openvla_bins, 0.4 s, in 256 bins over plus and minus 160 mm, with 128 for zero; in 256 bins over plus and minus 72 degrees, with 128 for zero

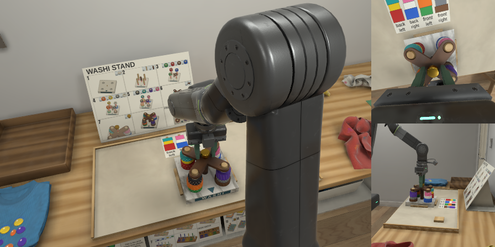R 62 95 785, 4 73 68, 99 -12 8, 38. Base. Camera 741, -3 -73 -68

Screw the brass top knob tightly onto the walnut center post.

128 128 128 128 129 129 45 128 128 128
